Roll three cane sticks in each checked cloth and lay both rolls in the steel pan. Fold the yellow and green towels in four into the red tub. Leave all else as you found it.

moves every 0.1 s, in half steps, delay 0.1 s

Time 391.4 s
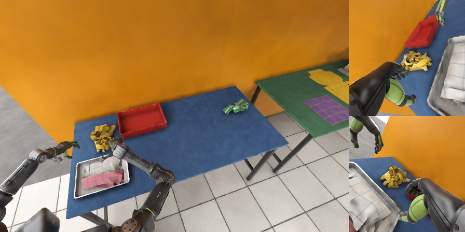C549 R400743394485597520446475580057t515511624i521582625m504583625r488584622l473585609e485733337 L329746390506599516466517407058t515489625i521416626m504416625r487416622l472414609e294708289

R480502563510482508500 L534500539508510497500i500500499m500501500
R479504560510482508500 L534502535507510498500i500500499
R480506552508484507500 L531500529507508498500i500501500
R483506545509488505500 L525500523505506498500
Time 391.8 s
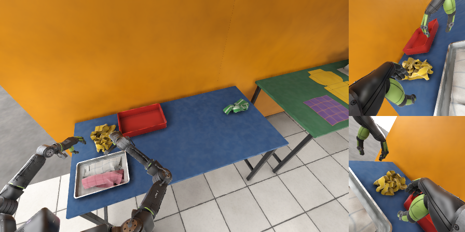C549 R395744410477594524436467569057t515511625i521582625m504583625r488584622l473585609e479732340 L337746400510597521458523412057t515489625i521417625m504417625r487417622l472414609e303711298

R486504531507490505500 L519500516505506498500
R488502519505492504500 L515500510
R494498510 L509498504m500499500
hold
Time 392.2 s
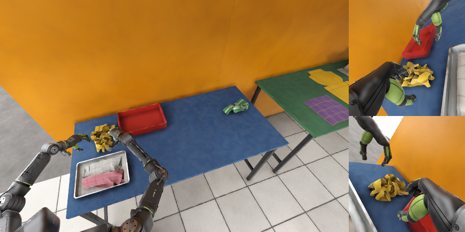C549 R392746417472593526433462563057t515511625i521582625m504583625r488584622l473585609e475732341 L341747404512597523455525414057t515489625i521417625m504418625r487417622l472414609e306712300

hold
R500498496
hold
hold
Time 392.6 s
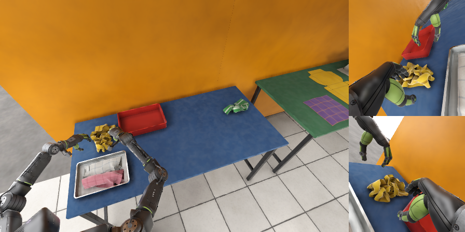C549 R392746417472592526433462563057t515511625i521582625m504583625r488584622l473585609e475732341 L341747404512597523456526414057t515489625i521417625m504417625r487417622l472414609e306712300

R499498497 L499498497
R498498495
hold
L500498496
hold
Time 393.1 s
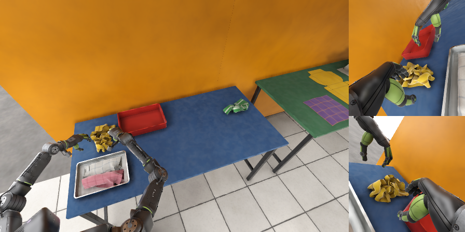C549 R392746417472592526433462563057t515511625i521582625m504583625r488584622l473585609e475732341 L341747404512597523456526414057t515489625i521417625m504417625r487417622l472414609e306712300

hold
R495500502t500505500i500495500m500495500r500495500l499495500 L503498497501504503500t500490500i500505500m500510500r500505500l500510500
R490502505498502499500 L505500498504508506500
R481506505i500495500m500495500r500495500 L508504497508512507500t500496500i500505500m500505500r500505500l500504500
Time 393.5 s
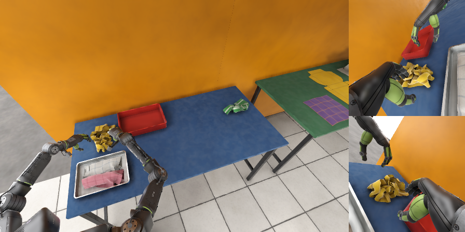C549 R390746418473593526433462564050t515514625i521579625m504579625r488580622l472581609e473732341 L341747404510597524453526416046t515483625i521421625m504424625r487420622l472422610e306712300

R477510508499502497500t500504500i500496500m500496500r500495500l500496500 L510508495507516509500t500497500i500505500m500503500r500505500l500502500
R475512510t500502500i500499500m499500500 L512510496508516512500t500501500i500502500m499500500r500505500
R477512510500504500500t501509499i500496500m500498500 L511510498508516512500t500495499i500502500m500502500
R477514508500504500500t500502499i500499500m500499500 L511512498508516512500t500498500i500503500
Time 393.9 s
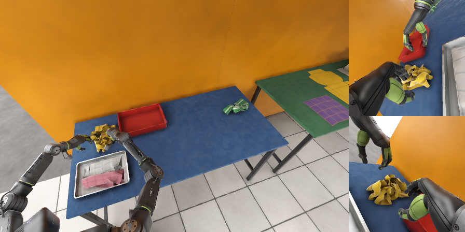C549 R385749420474593525434464566044t515518624i521576625m504577625r488576622l472578609e468732342 L343750404506596529441526424041t515481625i521424625m504426625r487425622l472424609e307714301

R477516508499504497500t501510499i500495500m500496500 L511512498508516512500t500493499i500504500m500502500e508500507
R478518507t500498500i500501500m500499500 L514514497508516512500t500501500i500501500m500501500e509506505
R480518507500504500500 L511514498508516512500t500501500i500501500e510508506
R483520506500504500500 L511518498508516512500e511512504
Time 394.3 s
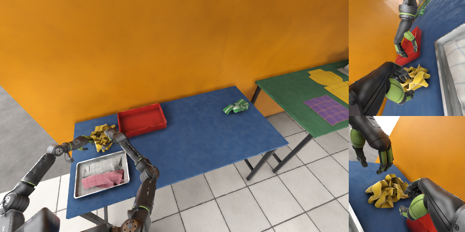C549 R381753422476594525435465567036t516523624i521573625m504574625r488576622l472577609e463732343 L345753405501594533431525432035t515477624i521427625m504427625r487426622l472424609e308715301

R483522504499504497500 L511518498508516512500
R486524503499504497500 L511520498506516511500
R485524501498504499500 L511520498506516511500
R489526500499504497500 L513522499508516514500i500499500
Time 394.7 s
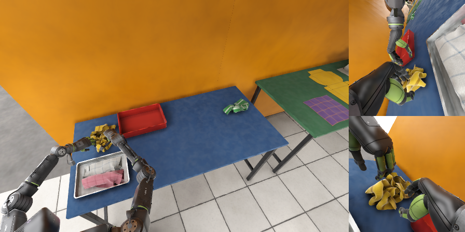C549 R378758424477594525436466570041t515519624i521575625m504575625r488576622l472577609e458733343 L348757405498592538421522442037t515479624i521428625m504427625r487426622l472424609e310717302

R489526500499502497500 L515524499508514514500
R491526501498502499500 L517528500507514516500
R494526500496504499500 L516532502507514516500
R496526500 L512534502507512516500
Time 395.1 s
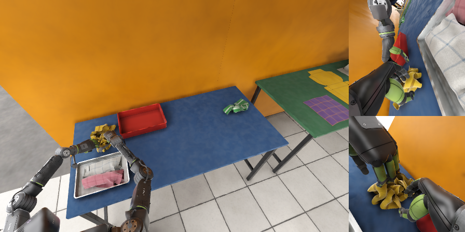C549 R375765424479595524438468571041t515519624i521575625m504575625r488576622l472577609e454734342 L351763406492590544413515453037t515479624i521427625m504427625r487426622l472424609e313720303

R496528500 L508534501506510513500
R496524499e490500498 L503530503
R497518497e494500500 L498524506
R501514498 L498518506502500501500
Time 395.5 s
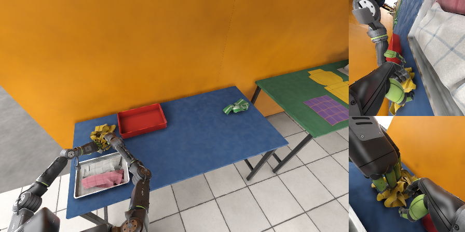C549 R374771425480595523438469572041t515519624i521575625m504575625r488576622l472577609e452735341 L352771407488587547410510458037t515479624i521427625m504427625r487426622l472424609e317723304

R501510498 L499512504
R501504498 L499504502
L501500498
hold
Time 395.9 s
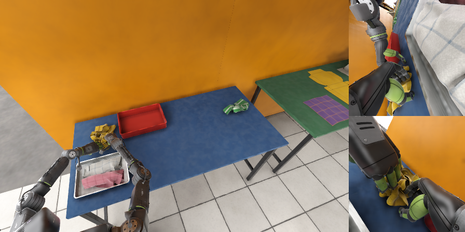C549 R374773425480595523438469572041t515519624i521575625m504575625r488576622l472577609e451735341 L351774408488587548410511459037t515479624i521427625m504427625r487426622l472424609e319725305

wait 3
R501496498
R501494498
hold
R501496496
hold
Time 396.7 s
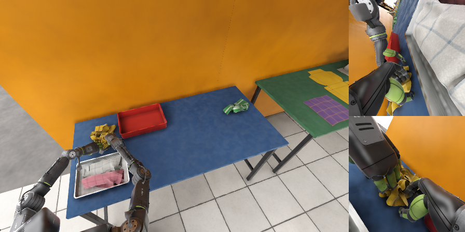C549 R374773425480595523438469572041t515519624i521575625m504575625r488576622l472577609e451735341 L351774408488587548410510458037t515479624i521427625m504427625r487426622l472424609e319725305

hold
Rt500504500i500496500m500495500r500494500l500495500 Lt500496500i500505500m500505500r500505500l500504500
R501500498
Ri500496500r500494500 L501498498t500496500i500505500m500505500r500505500l500504500
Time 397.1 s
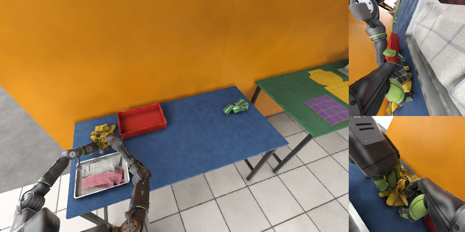C549 R375773425480595523438469572035t515522624i521573625m504572625r488571622l472574609e451735341 L351774408488587548410510458031t515477624i521430626m504431625r487429622l472427610e319725305

R499500497t500503500i500496500m500495500r500494500l500495500 Lt500496500i500506500m500505500r500505500l500505500
R500500496t500503500i500496500m500495500r500494500l500495500 Lt500496500i500506500m500505500r500505500l500505500
R500500496i500496500r500494500l500495500 Li500506500m500505500r500505500l501506500
R501500498t499503500i500496500m500495500r500494500l500495500 Lt500496500i500506500m500505500r500505500l501506500
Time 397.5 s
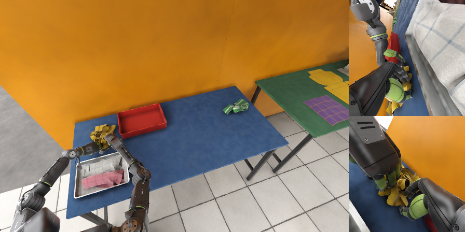C549 R374774425480595523438469572027t516525624i521568625m504566625r488564622l472568609e451736341 L351774409488587548410510458021t515472624i521437626m504437625r487435622l472432610e320725305

R501500498t499503500i500496500m500495500r500494500l500495500 Lt500496500i500506500m500505500r500505500l500506500
Rt499503500i500496500m500495500r500494500l500494500 L501498498t500496500i500506500m500505500r500506500l500506500
R500500496t500503500i500496500m500495500r500494499l500494500 Lt500496500i500506500m500505500r500506500l500506500
R499502497t500504500i500496500m500495500r500494499l500494500 L501498498t500496500i500506500m500505500r500506500l500506500
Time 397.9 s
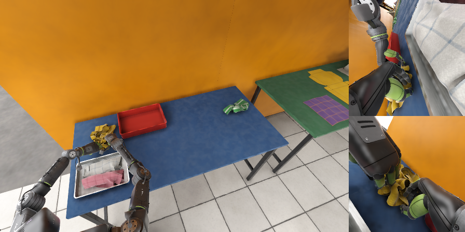C549 R374774425480595523438469572019t515528624i521563625m504560625r488557622l472562609e451736341 L351774409488587548410510458010t515468624i521443626m504442625r487442622l472440610e320725305

R501502498i500496500m500495500r500494500l500494500 Lt500496500i500506500m500505500r500506500l500506500
R501502498t500504500i500496500m500495500l500494500 Lt500496500i500507499m500505500r500506500l500506500
Rt500504500i500496500m500495500r500495500l500494500 Lt499495500i500507498m500506500r500506500l500506500
R501502496i500496500m500495500r500495500l500494500 Lt499495500m500506500r500506500l500506499
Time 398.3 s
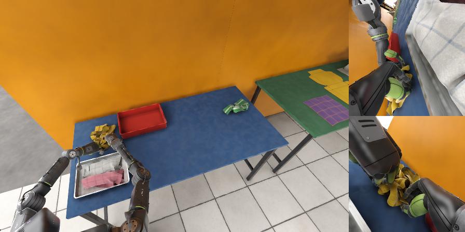C549 R374774425480595523438469572010t515532624i521559625m504555625r488552622l472555609e451736341 L351774409488587548410510458000t516464624i521450626m504448626r487448622l472446610e320725305

Rt500503500i500496500m500495500l500494500 Lt500495500m500505500
Rt500503501i500495500m500495500 Lt500494500
Rt500503501i500495500m500495500 Lt500493499m500502499
Rt500504501i500495500 Lt500492499
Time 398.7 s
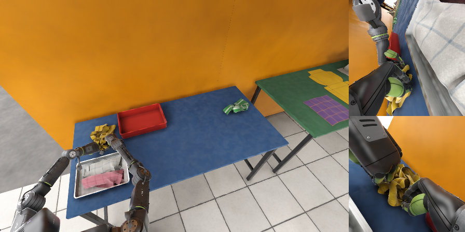C549 R374775425480595523438469572000t515537624i521555626m504549626r488547622l472549610e451736341 L351774409488587548410510458000t515461625i521451625m504452626r487453622l472451609e320725305

Rt500506500i500495500 Li499500500
Rt500507500i500494499 Lt502484494i499507497m501505497
Rt500509499 Lt503472486i498515493m501509495
Rt501512496i499493497m500496497 Lt505465480i498521490m501511494
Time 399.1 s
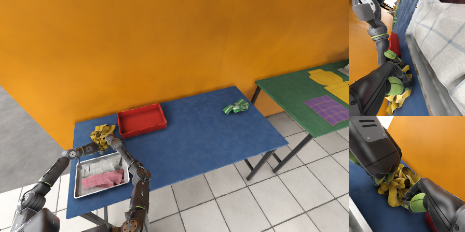C549 R374774425480595523438469572000t515538626i522551626m504549627r488547622l472549609e451736341 L351774409488587548410510458000t515457625i521449626m504453625r487453622l472451609e320725305

R500498500t502525489i498486494m501492495 L499496497m501509495
R500490500t504536481i497479490m501488493 L499488497t505470483
R501478498t505537480i497478490 L497476497
R504462500 L496464494
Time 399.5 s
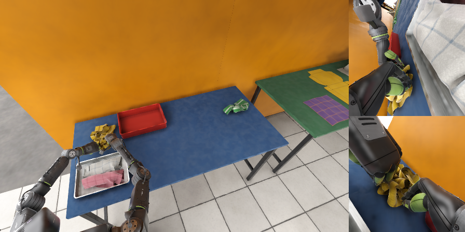C549 R374774425480595523438470572000t515542625i521550626m506549626r488547622l472549609e451736341 L351773409488587548410510459000t515452623i521447626m505455625r487453622l472451609e320725305

R507454498 L494458493499498497500
R507452498502498501500 L492458493497494492500
R510454497504496501500 L490462492496490488500
R512456496503494503500 L490464492495488485500
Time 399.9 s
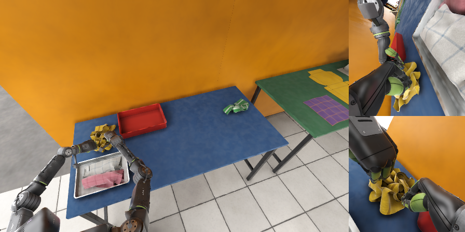C549 R376765425479595524437468571000t515542625i522549625m507549626r488547622l472549609e453733342 L349765408490588546411513456000t515452623i521447626m505455625r487453622l472451609e316722304

R516458493503494503500 L490464492496488483500e484486496
R517458489505492504500 L488464491496486483500e483486495
R520460486504492506500 L487466490496486483500t500500499i500505498m499496500r500496500l500496500e481486493
R523464485504492506500 L485468490494488483500t500502500i500503499m498496501e485492490
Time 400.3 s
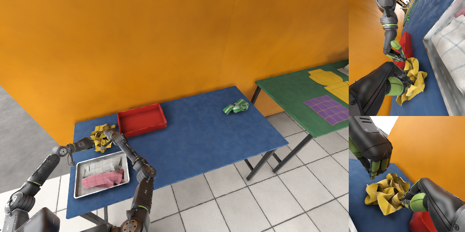C549 R379755424475593525435464567000t515542625i522549625m507549626r488547622l472549609e460732343 L347757406498591542420523445000t515453623i522447626m505454625r487453622l472451609e311718302

R524464483505492504500 L484466487494488483500t499502500m498495501
R524466482505494504500 L484468485493488484500
R524468482503494503500 L484468487495488485500i500503499
R522472483503494503500 L485472488497488486500t500501499
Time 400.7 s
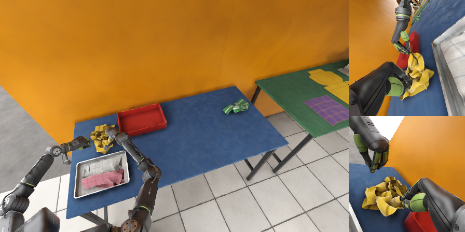C549 R384748420471592527432460562000t515542625i522549625m507549626r488547622l472549609e468732342 L343750404505592538428530437000t515455623i522447626m503452625r487449622l472447609e306717299

R518476486503494503500 L485478488498490489500
R515484489 L489484489497494490500t500500499i499503499
R510488491 L492488493498496495500
L497494497499498497500
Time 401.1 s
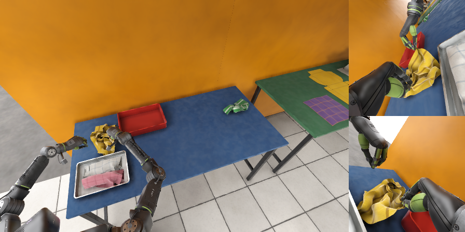C549 R387745418469591528431458560000t515542625i522549625m507549626r488547622l472549609e472732342 L341747402510593537434533433000t514456622i522448626m503450625r487449622l472447609e303716297

R501496496 L501496498m500501500
hold
hold
R501498498502498501500
hold
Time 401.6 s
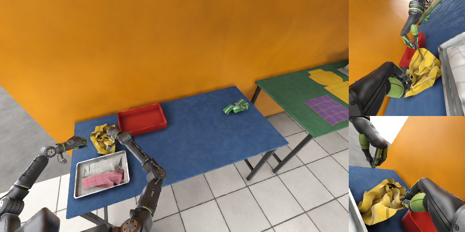C549 R388744418469591527431458559000t515542625i522549625m507549626r488547622l472549609e473732341 L341747402510593536434534432000t514457622i522448626m503450625r487449622l472447609e303716297

R498492499 L500496496t500501500i500499500m500498500r500498500l500498501
R496478500501500503500 L497494492501498498500t500516503i502485503m500484502r499483502l496486503
R491458501504500506500 L492492486501498496500t500537503i501465503m499465503r499464502l498469502
R489440502506502507500 L488492480504498495500t500544501i501459500m500462500r499461500l500463498
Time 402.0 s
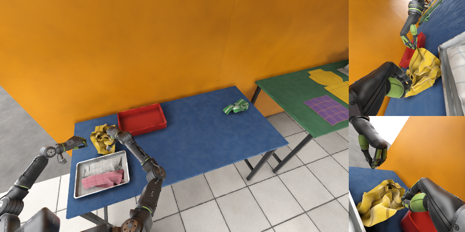C549 R387743418468590528431457559000t515542625i522549625m507549626r488547622l472549609e472731342 L341746402510592537435534432000t514459623i522445627m503447626r487445622l471444610e302716296

R484428502508502507500e490470513 L488490476505498493500i498470498m501473499r501474498l501473496
R484424502508500507500e488468515 L488488476504498491500i498484497m502485498r502488498l503485495
R486422503507500509500 L490486477504498491500t501505499i499490497m501492498r501493498l502493497
R489424502507500509500 L490488477505498493500
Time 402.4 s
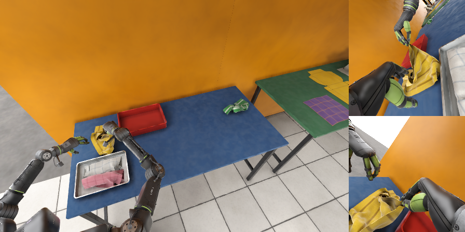C549 R384726420463587533434450557000t515542625i522549625m507549626r488547622l472549609e470725345 L338744397515591540438540432080t514502624i522407628m504408626r488407622l471407608e296718290

R491424501507500509500 L488488476505498493500i500495498r500497499
R493422497507500509500 L488488476503498493500i500496498m500499500
R493422495508502507500 L490488477503498493500i500496498
R495424496508502507500 L492488477505498493500i500496498
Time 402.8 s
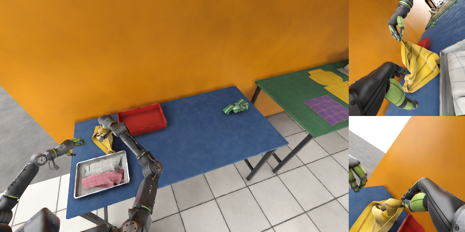C549 R381712420457583537438444554000t515542625i522549625m507548626r488547622l472549609e468720346 L336742393518589543441545433083t515503624i521405627m504404625r488403621l473405607e293719286

R496424494507502509500 L490486477505498493500i500496498
R496422494505502508500 L490486477505498493500i500496498
R496422494506502507500 L492486477504498491500i500496498e485500477
R496424494508502507500 L492486477504498491500i500495498
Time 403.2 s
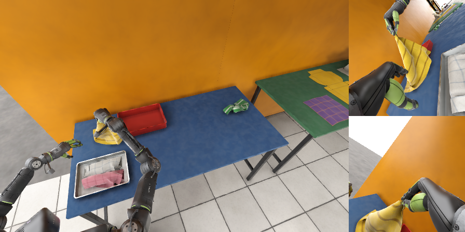C549 R380693420453578542442437552000t515542625i522549625m507548626r488547622l472549609e465712348 L333739388523586546445551433083t515503624i521405627m504404625r488403621l473405607e288720279

R498424495508502507500 L492486477505498491500i500495498
R500424496507502509500 L492488477505498491500i500495498
R500422496507502509500 L492488477505500491500i500496498
R502424494508502507500 L493486478508500490500i500496498
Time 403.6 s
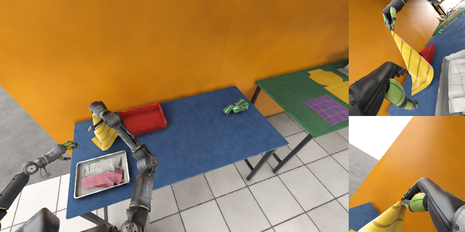C549 R379677420449572547447431549000t515542625i522548625m507548626r488547622l472549609e461705349 L331736384528582550450557435083t515503624i521405627m504404625r488403621l473405607e285722273

R507424494508502507500 L493488480508498490500i500496498
R511424489506504507500 L493486480506498490500i500496498
R514424486506504507500 L493486478505500491500i500496498
R519426484508502507500e504460500 L493486478505500491500i500496498
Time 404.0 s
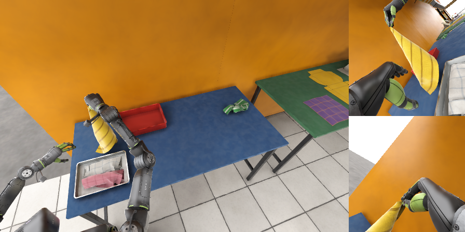C549 R380660418447567552452426547000t515542625i522548625m507548626r488547622l472549609e460697349 L329734379533577555455564437083t515503624i521405627m504404625r488403621l473405607e283724267

R524430483508502507500e507466498 L495488481505500491500i501496498
R524440483506502507500 L496488483505500491500i501496498
R518452486504502506500 L498490484505500493500i501495498
R514462491 L498492489504498495500i500495498
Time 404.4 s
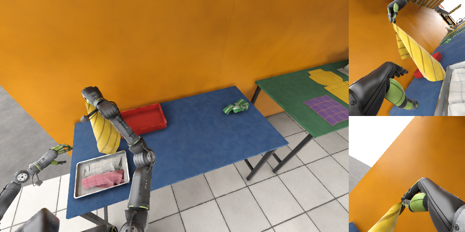C549 R383648416445563555455422544000t515542625i522548625m507548626r488547622l472549609e461692349 L328732376537573557459568440083t515503624i521406627m504404625r488403621l473405607e283726264

R509476493 L498494493i500495498
R505488493502500501500 L501496496501500498500i500496498
R503496497 Li500496498
Li500496498
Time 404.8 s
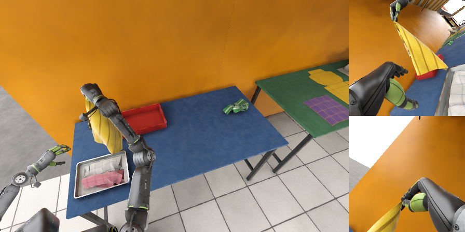C549 R385642414445561556457421544000t515542625i522548625m507548626r488547622l472549609e461690348 L328731375539571559461571441083t515503624i521405627m504404625r488403621l473405607e282727261

Li500496498
Li500496498
Li500496498
Li500496498
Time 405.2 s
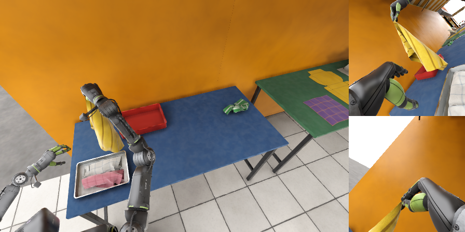C549 R385642415444561556457421543000t515542625i522548625m507548626r488547622l472549609e461690348 L328731375539571559461571441083t515503624i521405627m504404625r488403621l473405607e282727262

Li500496498
Li501495498
Li501495498
Li501495498
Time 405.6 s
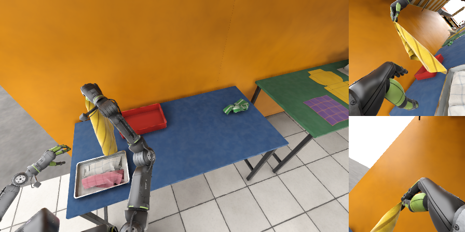C549 R385642415445561556457421543000t515542625i522548625m507548626r488547622l472549609e461690348 L328731375539571559461571441083t515503624i521405627m504404625r488403621l473405607e282727262

Li500496498
R503498497 Li500496498
R505498498 Li500496498
Li500496498
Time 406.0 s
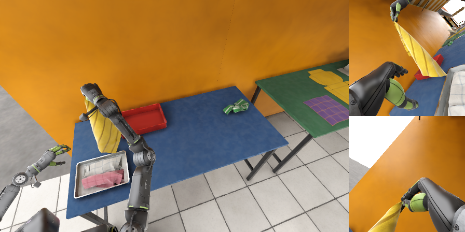C549 R385642415445561556457421543000t515542625i522548625m507548626r488547622l472549609e461690348 L328731375539571559461571441083t515503624i521405627m504404625r488403621l473405607e282727262

Li500496498
Li500496498
L503498497i500496498
Li500496498
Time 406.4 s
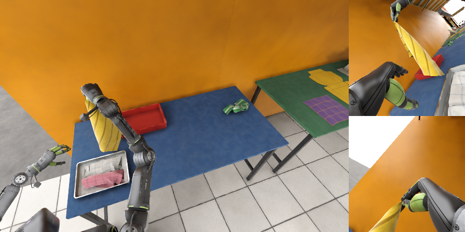C549 R385642415445561556457421543000t515542625i522548625m507548626r488547622l472549609e462690348 L328731375539571559461571441083t515503624i521405627m504404625r488403621l473405607e282727262

L503498499i500495498
Li500495498
Li501495498
Li501496498
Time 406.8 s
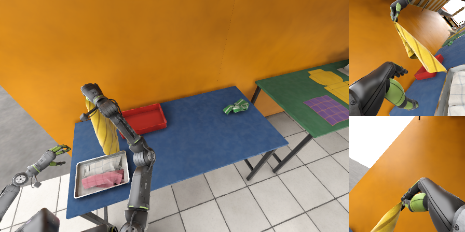C549 R385642415445561556457421543000t515542625i522548625m507548626r488547622l472549609e462690348 L328731375539571559461571441083t515503624i521405627m504404625r488403621l473405607e282727262

Li501496498
Li500496498
Li500496498
Li500496498
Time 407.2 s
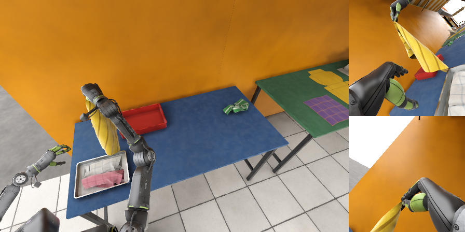C549 R385642415445561556457421543000t515542625i522548625m507548626r488547622l472549609e462690348 L328731375539571559461571441083t515503624i521405627m504404625r488403621l473405607e282727262

Li500496498
Li500496498
Li500496498
Li500495498
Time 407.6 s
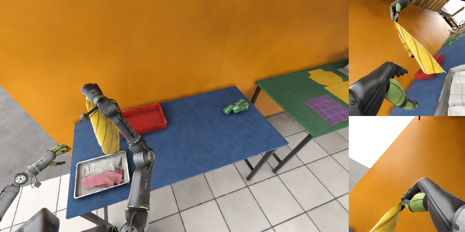C549 R385642415445561556457421543000t515542625i522548625m507548626r488547622l472549609e462690348 L328731375539571559461571441083t515503624i521406627m504404625r488403621l473405607e282727262

Li500495498
Li500495498
Li500496498
Li501496498
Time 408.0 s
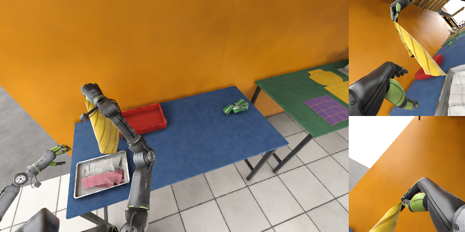C549 R385642415445561556457421543000t515542625i522548625m507548626r488547622l472549609e462690348 L328731375539571559461571441083t515503624i521405627m504404625r488403621l473405607e282727262

Li501496498
Li501496498
Li500496498
Li500496498
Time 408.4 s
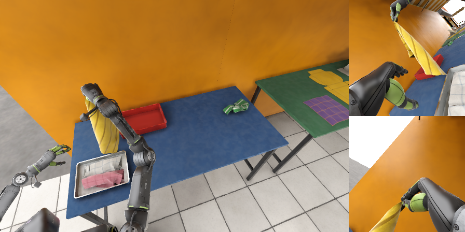C549 R385642415445561556457421543000t515542625i522548625m507548626r488547622l472549609e462690348 L328731375539571559461571441083t515503624i521405627m504404625r488403621l473405607e282727262

Li500496498
Li500496498
Li500495498
Li500495498
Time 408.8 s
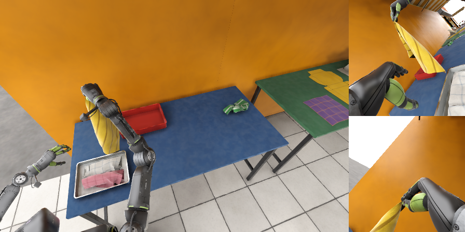C549 R385642415445561556457421543000t515542625i522548625m507548626r488547622l472549609e462690348 L328731375539571559461571441083t515503624i521406627m504404625r488403621l473405607e282727262

Li500495498
Li500496498
Li500496498
Li500496498
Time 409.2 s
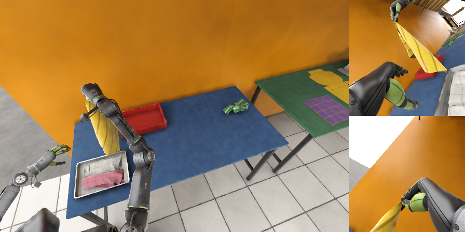C549 R385642415445561556457421543000t515542625i522548625m507548626r488547622l472549609e462690348 L328731375539571559461571441083t515503624i521405627m504404625r488403621l473405607e282727262

Li500496498
Li501496498
Li501496498
Li501496498
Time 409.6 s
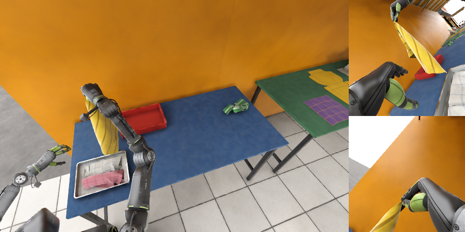C549 R385642415445561556457421543000t515542625i522548625m507548626r488547622l472549609e462690348 L328731375539571559461571441083t515503624i521405627m504404625r488403621l473405607e282727262

Li500496498
Li500495498
Li500495498
Li500495498
